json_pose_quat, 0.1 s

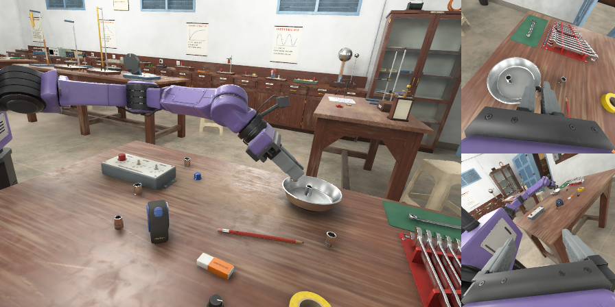R 376 -170 274, -17 95 -25, 96 11 -24, 94. L 478 825 110, 46 64 -61, 81 -58 0, 17. Base. Camera 892 468 340, -85 39 -36, 39 92 8
{"right": {"position": [0.376, -0.170, 0.274], "rotation": [0.515, -0.580, -0.539, -0.329], "gripper": 0.094}, "left": {"position": [0.478, 0.825, 0.110], "rotation": [0.200, -0.798, -0.411, -0.392], "gripper": 0.017}, "base": [0.000, 0.000, 0.000]}

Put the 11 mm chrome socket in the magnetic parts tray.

{"left": {"position": [0.474, 0.884, 0.088], "rotation": [0.221, -0.778, -0.443, -0.386], "gripper": 0.000}}
